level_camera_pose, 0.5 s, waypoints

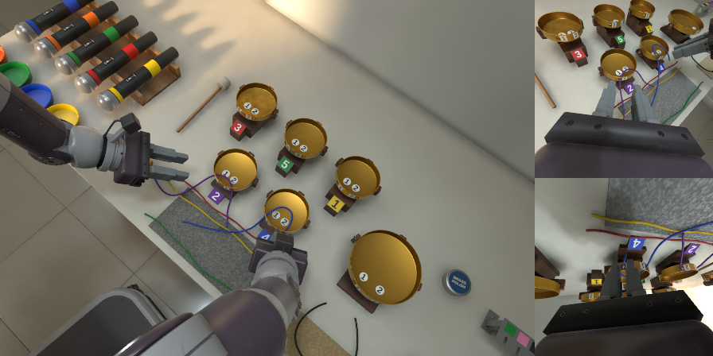R 93 681 156, 15 81 56, -96 0 27, 13. L -118 637 294, 82 56 10, 12 -1 -99, 30. Camera 749, 9 91 40, 100 -10 0
R523670289515581556404500527013 L471659324582556510512499401030

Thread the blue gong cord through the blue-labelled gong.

R523676290518581555405501531013
